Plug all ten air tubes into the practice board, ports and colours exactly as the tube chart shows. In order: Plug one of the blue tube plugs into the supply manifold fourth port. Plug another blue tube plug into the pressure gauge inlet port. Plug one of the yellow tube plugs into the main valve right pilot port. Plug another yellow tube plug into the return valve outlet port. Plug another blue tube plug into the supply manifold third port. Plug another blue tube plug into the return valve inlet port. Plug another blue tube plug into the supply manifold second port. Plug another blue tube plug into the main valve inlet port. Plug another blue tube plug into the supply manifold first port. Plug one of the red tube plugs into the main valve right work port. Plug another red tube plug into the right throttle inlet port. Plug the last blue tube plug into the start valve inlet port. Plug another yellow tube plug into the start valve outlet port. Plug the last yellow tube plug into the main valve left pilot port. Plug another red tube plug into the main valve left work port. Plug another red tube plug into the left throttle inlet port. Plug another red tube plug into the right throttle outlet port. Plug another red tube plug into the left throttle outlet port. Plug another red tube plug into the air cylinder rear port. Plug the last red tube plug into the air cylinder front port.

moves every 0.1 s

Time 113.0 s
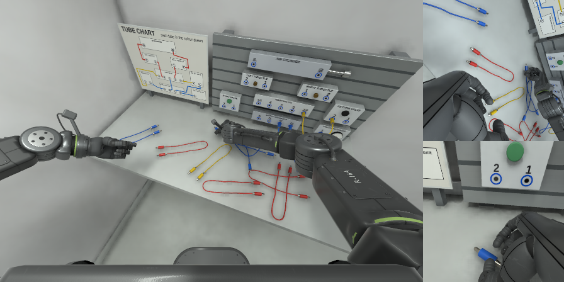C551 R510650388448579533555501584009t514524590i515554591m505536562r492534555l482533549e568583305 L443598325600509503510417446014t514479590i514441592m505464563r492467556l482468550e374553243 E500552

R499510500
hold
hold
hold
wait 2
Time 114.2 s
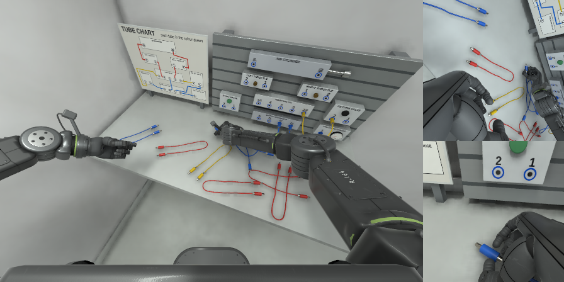C551 R510652388448579533555501584010t514523591i515555592m505536563r492534555l482533550e565583305 L443598325600509503510417446014t514479590i514441592m505464563r492467556l482468550e374553243 E500552

hold
Rt500503500i500497500
R501499499t501505500i501495500
Ri501495500
Rt500503500i500495500
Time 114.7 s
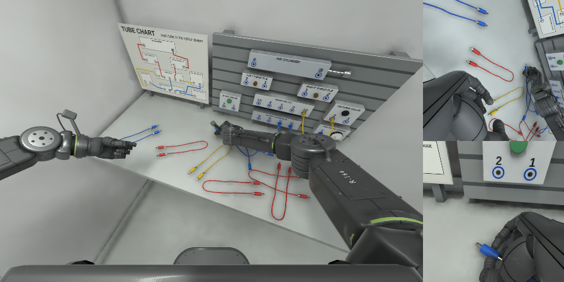C551 R510652388448579533555501584004t515527591i515551592m505536563r492534555l483533550e565583305 L443598325600509503510417446014t514479590i514441592m505464563r492467556l482468550e374553243 E500552

Ri500495500
Rt500500499i500497498m500500499
Rt501505496i502493495m500500498r500500498l500500498
Rt501511494i502489493m500500497
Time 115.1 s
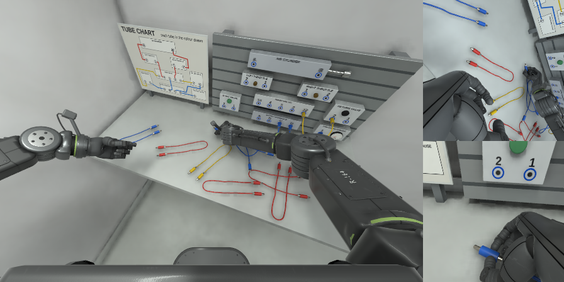C551 R510652388448579533555501584003t515527590i515548591m505536562r492534555l483533550e565583305 L443598325600509503510417446014t514479590i514441592m505464563r492467556l482468550e374553243 E500552

Rt502513493i503487492m500500497r500500497l500500498
Rt501511495i502489494m500500497l500500498
R501498499t501507498i502493497m500500497r500500498
R501495499i500493497r500500498l501500498
